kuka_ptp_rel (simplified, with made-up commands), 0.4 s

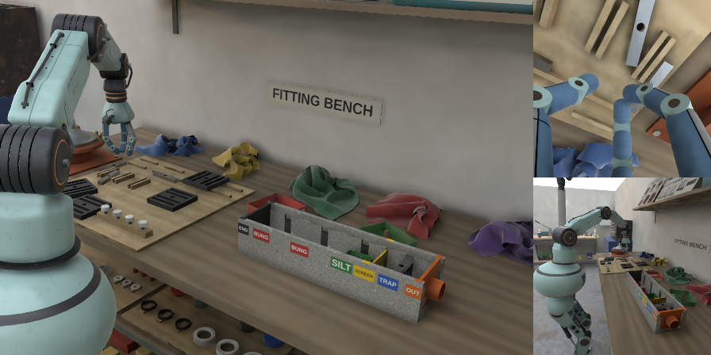R joints -38 54 57 -4 64 -51, 508 410 85, 0 -1 -100, -2 100 -1, 20, tips 0 -34 147, 9 5 147, -9 5 146. Torso joints 305. Base. Camera -472 -834 616, 76 54 -37, 59 -81 2

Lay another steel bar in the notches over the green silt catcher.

PTP_REL {A1 -3.12, A2 12.50, A3 -21.42, A4 0.00, A5 9.07, A6 2.54}
GRIP(20.3)
